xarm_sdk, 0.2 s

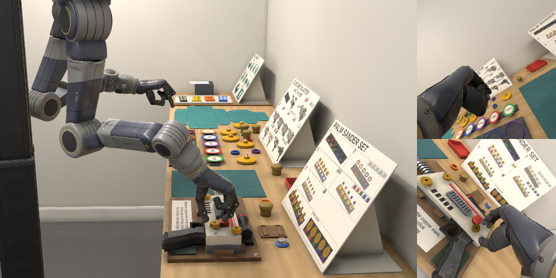R 348 -396 87, 0 0 -100, 100 3 0, 30, tips 15 24 124, 24 69 126, 6 69 125, -10 41 66, -21 39 59. L 409 276 220, 62 -16 -76, -74 20 -64, 0, tips 21 -44 80, 17 -48 124, 6 -44 74, -10 -40 66, -22 -39 59. Base. Camera -38 -1517 614, 30 91 -27, 95 -31 1
right.set_servo_cartesian([348.0, -396.1, 86.9, 179.9, -0.2, 91.6])
right.set_gripper_position(264)
right.move_thumb(14.8, 24.4, 124.2)
right.move_index(23.6, 69.2, 125.6)
right.move_middle(6.1, 69.2, 125.2)
right.move_ring(-10.0, 40.7, 66.1)
right.move_little(-21.2, 39.3, 59.4)
left.set_servo_cartesian([408.7, 276.2, 219.9, -139.9, 0.3, -105.0])
left.set_gripper_position(0)
left.move_thumb(21.3, -44.4, 80.2)
left.move_index(17.2, -47.8, 124.4)
left.move_middle(6.0, -43.7, 74.4)
left.move_ring(-9.8, -40.1, 65.9)
left.move_little(-22.4, -38.6, 59.5)
base.move(0.0, 0.0, 0.0)

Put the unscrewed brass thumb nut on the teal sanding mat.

right.set_servo_cartesian([348.4, -390.8, 86.4, 180.0, -0.2, 69.1])
right.set_gripper_position(266)
right.move_thumb(15.0, 24.0, 123.9)
right.move_index(23.6, 69.6, 124.9)
right.move_middle(6.1, 69.3, 125.2)
right.move_ring(-10.0, 40.7, 66.3)
right.move_little(-21.7, 39.4, 58.8)
left.set_servo_cartesian([408.4, 276.5, 220.0, -139.9, 0.3, -105.0])
left.move_thumb(20.9, -44.3, 80.8)
left.move_index(17.2, -48.3, 124.6)
left.move_middle(6.2, -43.7, 74.5)
left.move_ring(-9.8, -40.1, 65.8)
left.move_little(-22.4, -38.7, 59.7)
base.move(-0.1, 0.0, 0.0)
